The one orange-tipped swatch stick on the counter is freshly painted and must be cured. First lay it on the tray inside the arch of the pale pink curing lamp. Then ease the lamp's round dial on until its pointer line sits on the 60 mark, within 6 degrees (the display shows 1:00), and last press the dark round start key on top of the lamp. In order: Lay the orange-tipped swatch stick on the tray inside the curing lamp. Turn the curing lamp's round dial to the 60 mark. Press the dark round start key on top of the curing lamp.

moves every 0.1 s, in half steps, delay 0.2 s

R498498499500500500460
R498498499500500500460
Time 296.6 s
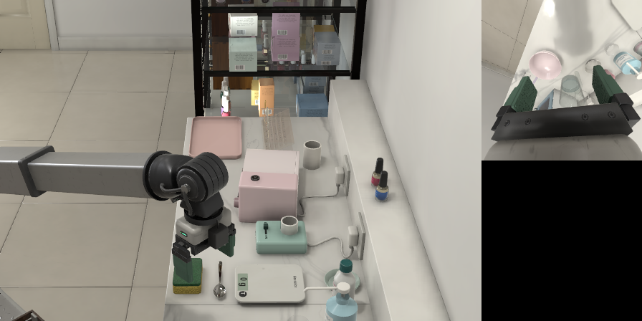C532 R484725514500600500570500571094e466684529

R499498502500500500460
R500498506500500500470
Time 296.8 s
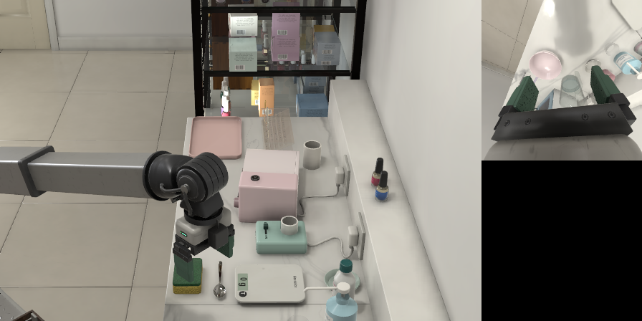C532 R484725514500600500570500571073e466684529

R501500511500498500500
R502502523498496499500
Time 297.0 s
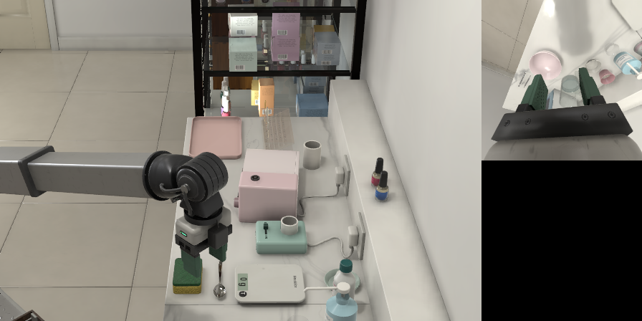C532 R484725515500600500570500571054e466684529

R503504534
R505506549498496499500
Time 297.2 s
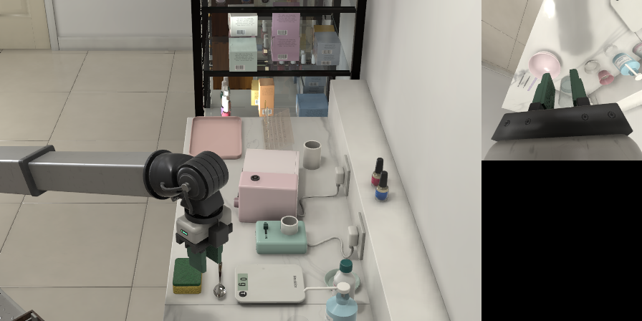C532 R484725516500600500570500572028e466684530

R506508563497492497500
R508510580495490496500
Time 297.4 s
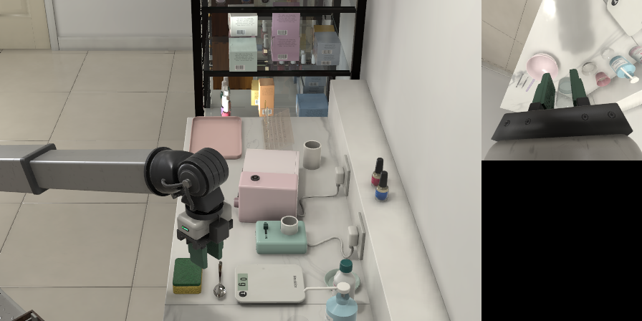C532 R484726520500600500569500572028e466684534

R509512594495490496500
R511514610495490496500
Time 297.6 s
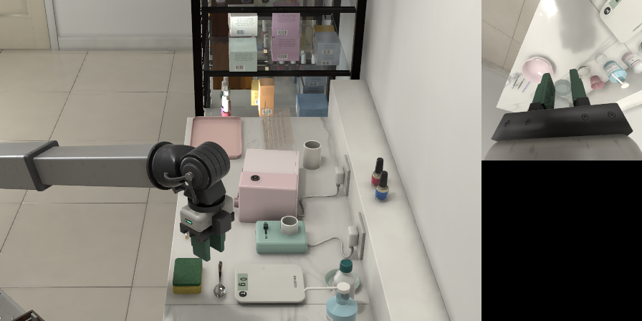C532 R485727528501600498566501575028e466686541

R511516620497490495500
R514518631497488495500
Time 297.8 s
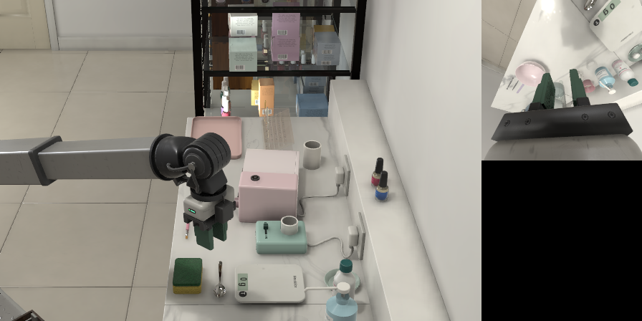C532 R486728539503600496564501577028e466687551

R513518638497488495500
R515520642497488495500
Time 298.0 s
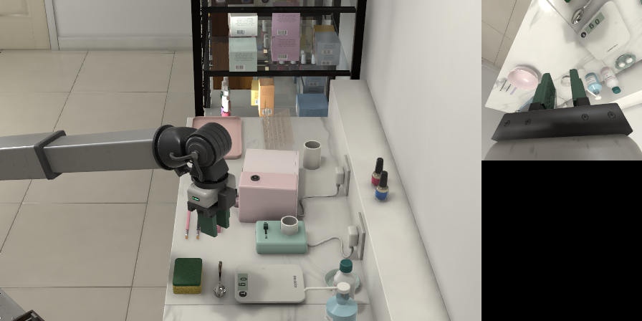C532 R488730552505600495561501580028e465689564

R514520644497488495500
R514520644497488495500
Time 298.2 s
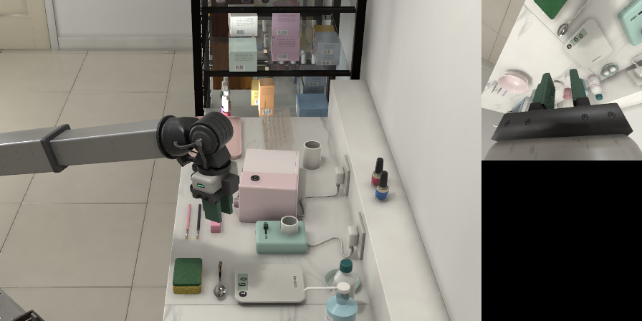C532 R489733568507600494557501582028e465691578

R514518644497488495500
R514518644497488495500
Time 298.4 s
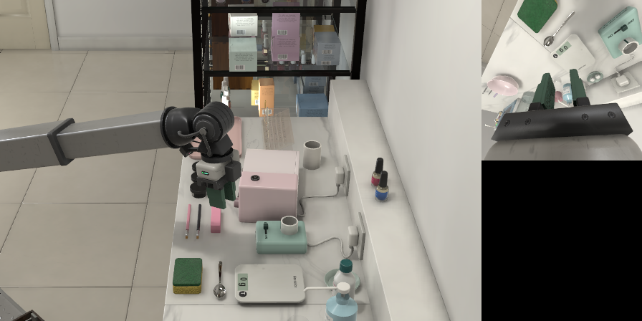C532 R491735583509599492553502585028e465694593

R514520644498486493500
R514520644500486494500
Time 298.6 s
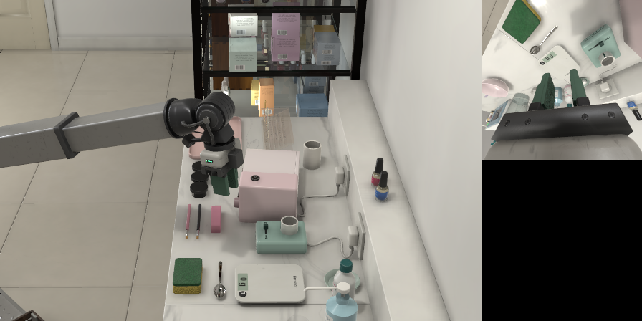C532 R493737599511599491549502587028e465696608

R514518644500488494500
R517518643498488493500
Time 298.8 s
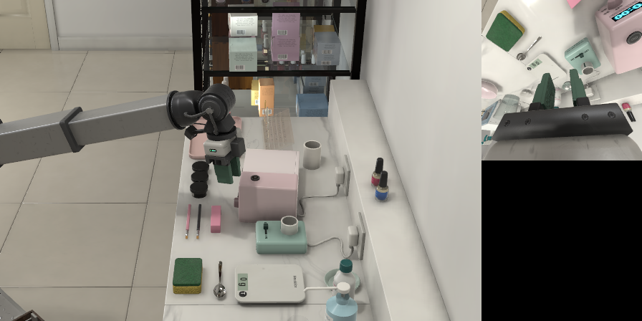C532 R494740615514599491545502589028e465699623

R514518644498488493500
R514518644498488493500
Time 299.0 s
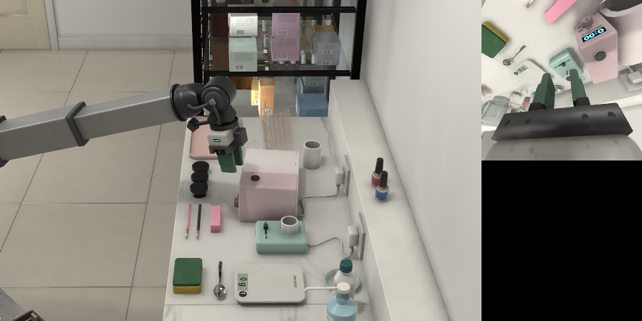C532 R496742631517598491541502591028e465701637

R514518644500486494500
R514518644500486494500
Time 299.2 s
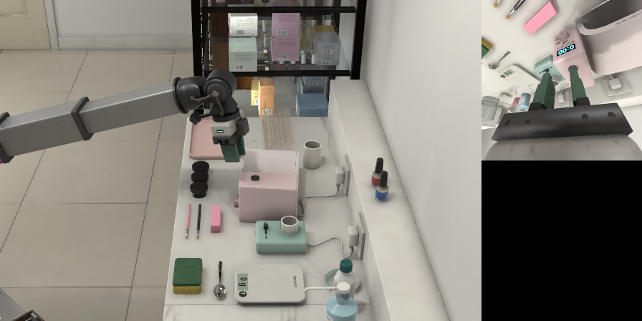C532 R498744646519598490537502593028e465704652

R514518644500488494500
R514520644500488494500
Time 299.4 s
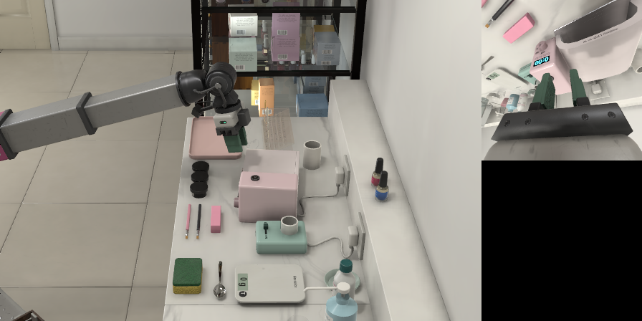C532 R499747662522597491532502595028e465706666

R515520642499486492500
R515518642499486492500
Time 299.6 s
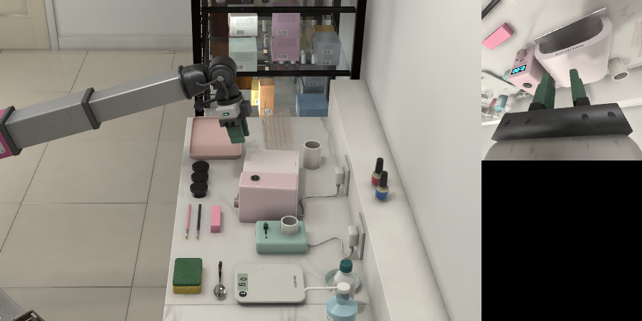C532 R501749678524597491528502596028e465708680

R514516644501488493500
R515516645501488493500
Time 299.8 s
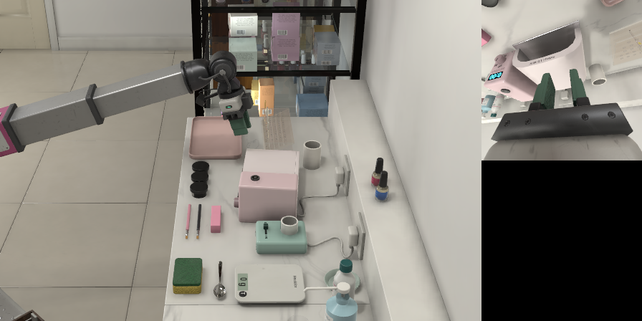C532 R503752694528596492523502597028e465711694

R515518642500486494500
R515518639500486494500
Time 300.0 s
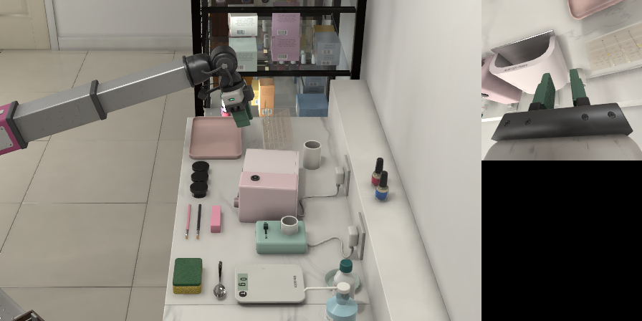C532 R504754709530595493519501598028e465713708

R513518632501488493500
R512514624502488494500
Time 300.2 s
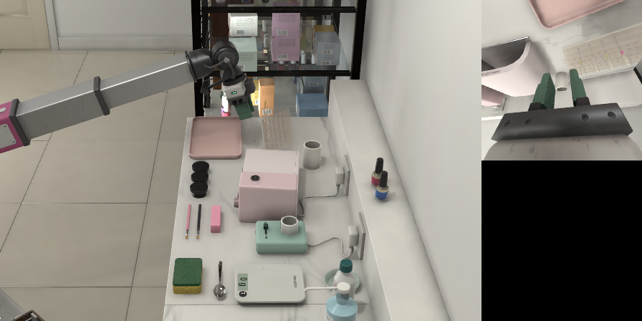C532 R506756725533594494513502599028e466715721

R512512613502488494500
R510512598502488494500
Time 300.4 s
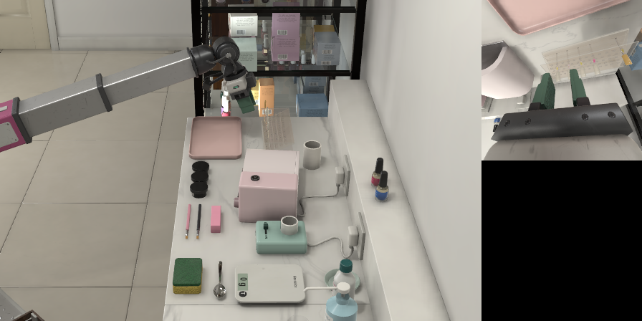C532 R507758739535593495509502600028e466718734

R508510583501490496500
R508506565501492496500
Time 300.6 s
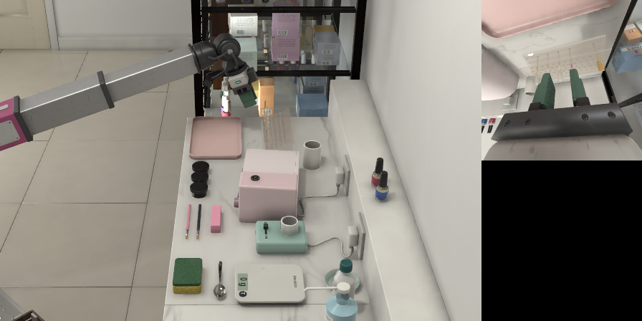C532 R509760751537593497505501600028e467719745

R504504551501492496500
R503502534
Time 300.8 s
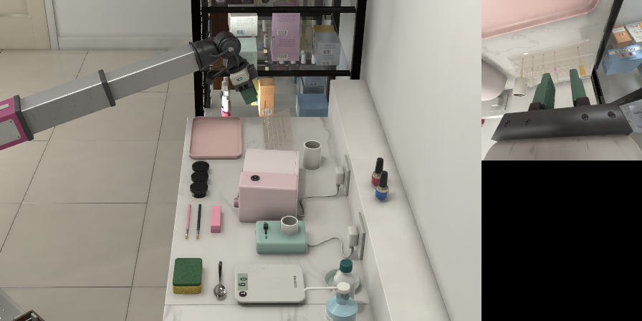C532 R510761760539592499501501600028e467721752

R500500524501496498500
R501498514
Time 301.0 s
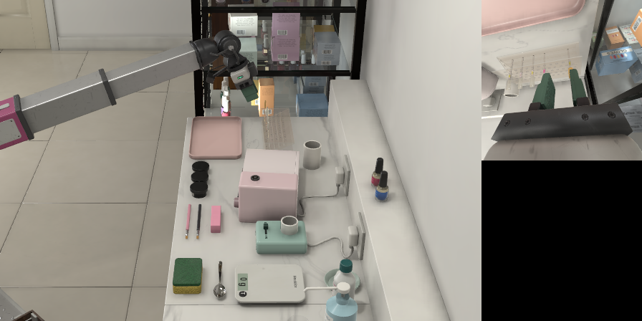C532 R510762765540592500499501600028e467722757

hold
R500496500
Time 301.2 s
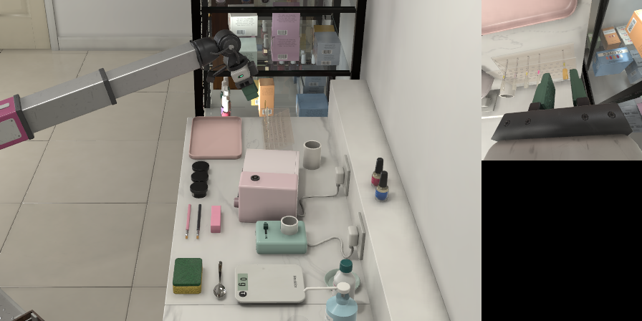C532 R510762768541591501498500600028e467723760

hold
hold
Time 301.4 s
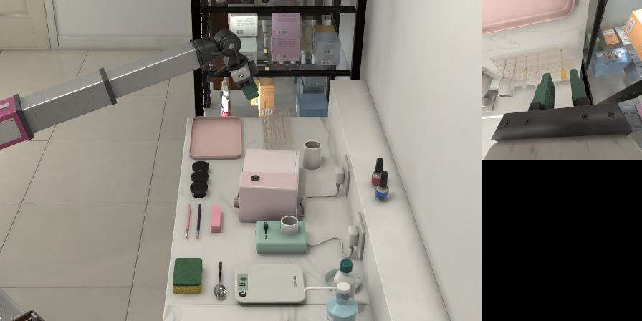C532 R511762768541591501497500600028e467723760

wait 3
R500494494
hold
hold
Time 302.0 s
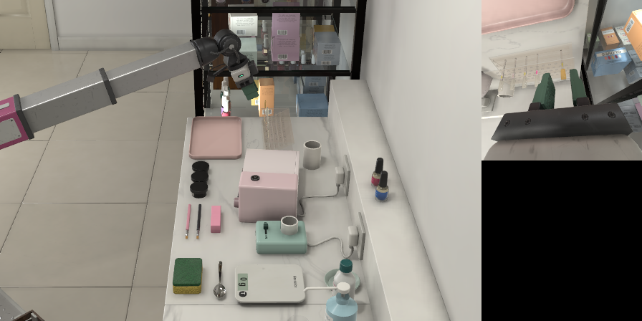C532 R511762768541591501497500600028e467723760

hold
R500498500
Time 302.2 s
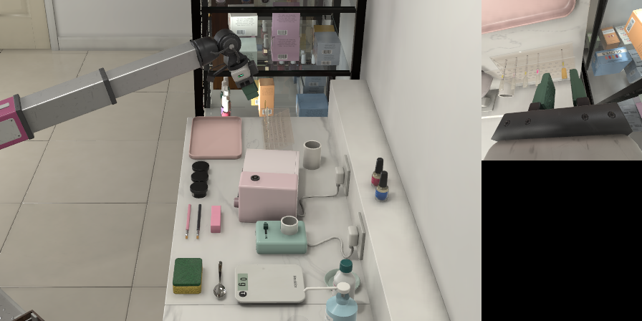C532 R511762768541591501497500600028e467722760

R503502500
R508510499
R513518500
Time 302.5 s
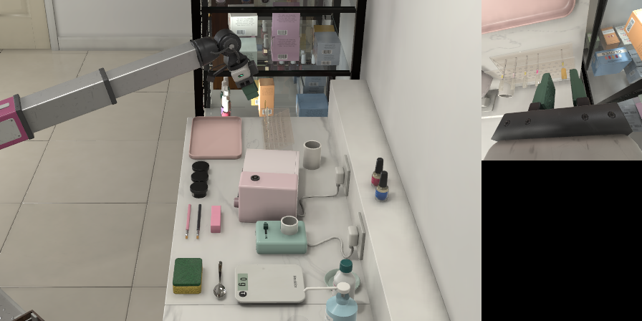C532 R511762768541591501497500600028e467722760

R516524500
R518526500
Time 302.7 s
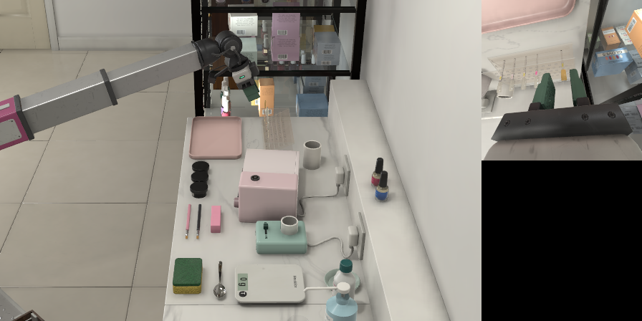C532 R512764768541591501497500600028e468724760

R518526497
R515522497
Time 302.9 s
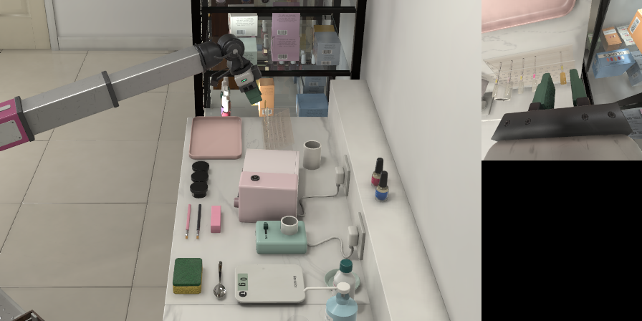C532 R514767768541591501497500600028e470726761

R510514498
R506506500
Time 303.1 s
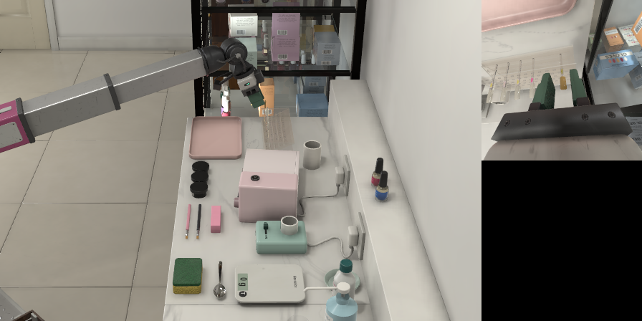C532 R516770768540591501497500600028e472729761

hold
R500498500500500500481
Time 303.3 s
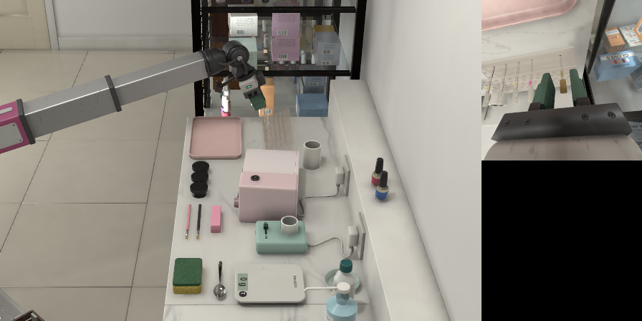C532 R517772768540591501497500600028e473731761

R498496499
hold
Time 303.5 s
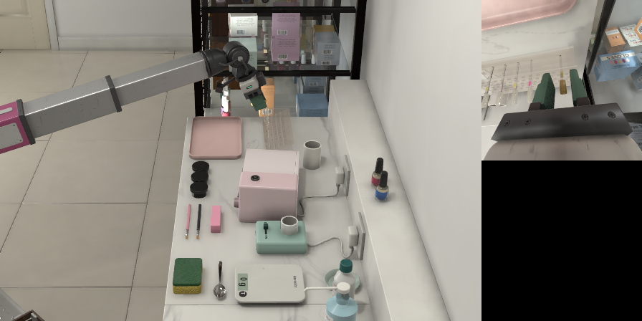C532 R517772768541591501497500600028e473731761

hold
hold
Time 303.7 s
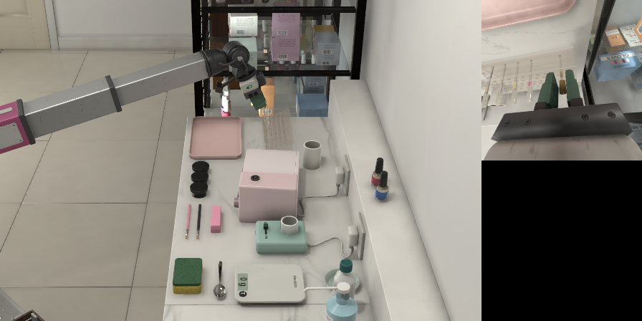C532 R517772768540591501497500600010e473731761

R500492497
R500482497
R498466499
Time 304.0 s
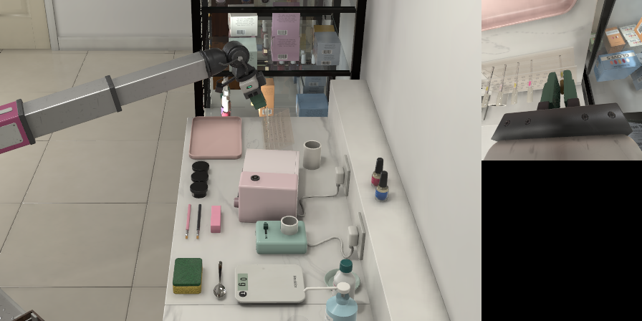C532 R517772768540591501497500600010e473731761

R498454499
R498448499
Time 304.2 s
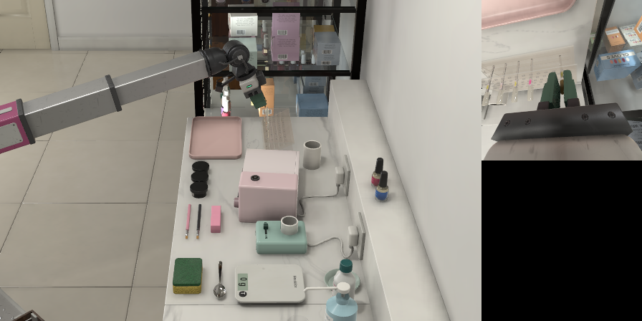C532 R517770768540591501497500600010e473730761

R500450497
R501462498
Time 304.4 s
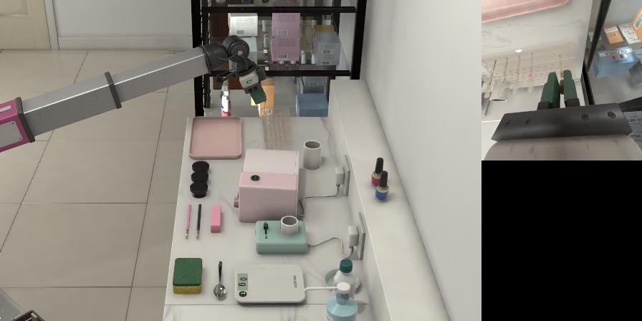C532 R517766768541591501497500600010e473726761

R500476497
R498488499
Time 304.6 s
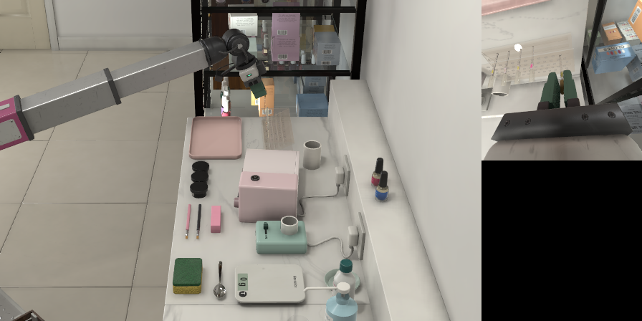C532 R517761768540591501497500600010e473721761

hold
hold
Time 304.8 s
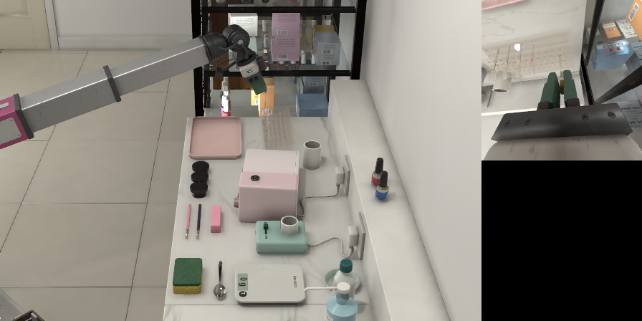C532 R517758768540591501497500600010e474719761

hold
R494494498
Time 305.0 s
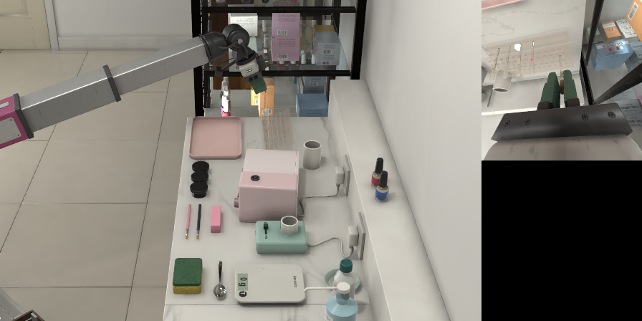C532 R517758768540591501497500600010e474719761

R487490497
R474486494498496499500
R465484489495490496500
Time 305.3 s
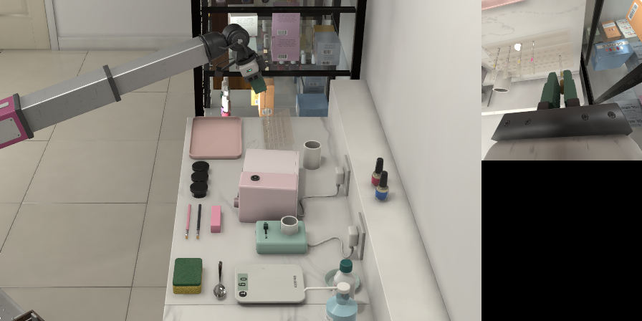C532 R517758768540591501497500600010e473718761

R461488475488474492500
R460494458478456489500
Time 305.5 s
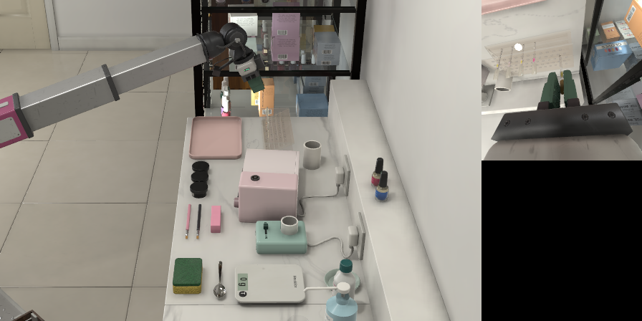C532 R514757768541591501496501600010e471718760

R461502435468440485500
R462508418457428482500
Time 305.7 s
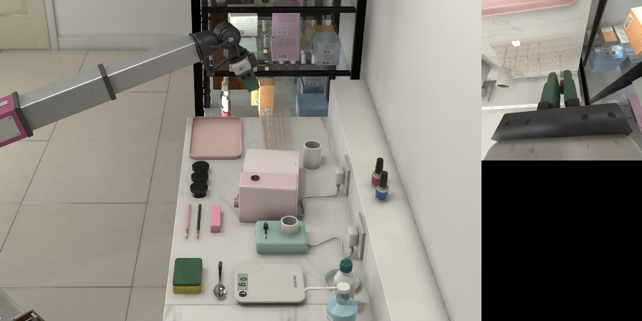C532 R510756766543590501488505599010e466717758

R460512405449424480500
R458514398444422479500
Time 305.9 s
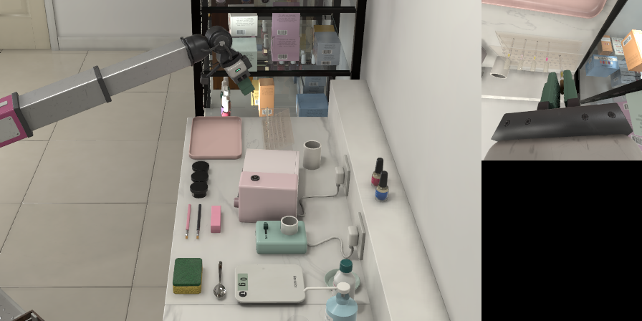C532 R506756759547588500468517593010e459719752

R458514395440422480500
R459514394436426482500
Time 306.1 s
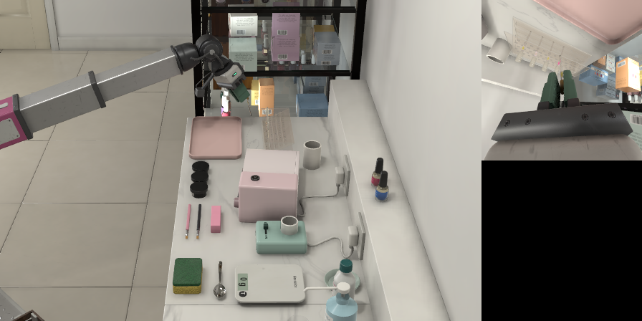C532 R502758749554584499445536576010e452722744

R461514395433428482500
R464516395429430484500
